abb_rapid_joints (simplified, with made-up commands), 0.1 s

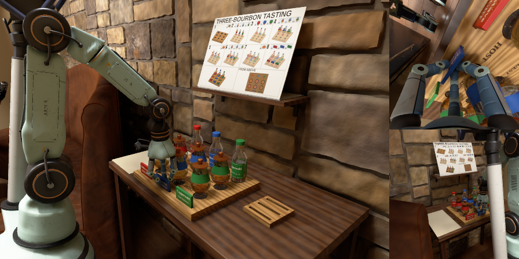R joints 12 -9 133 4 42 -14, 288 -59 57, 5 0 -100, 100 -1 5, 10, tips 0 -19 147, 9 6 146, -8 5 147. Torso joints 157. Base. Camera -148 -772 486, 60 75 -29, 78 -63 -1
MoveAbsJ [11.8,-9.4,133.5,3.9,42.2,-13.8], v10, fine, tool0;
g_MoveTo 10.1;
Set_thumb [0.0,-18.9,146.7];
Set_index [8.9,5.8,146.1];
Set_middle [-8.0,5.3,146.7];
Set_torso [156.9];
Set_base [0.0,0.0,0.0];

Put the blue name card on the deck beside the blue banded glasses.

g_MoveTo 26.7;
Set_thumb [0.0,-23.9,146.7];
Set_index [16.8,10.2,146.4];
Set_middle [-18.1,10.3,146.7];
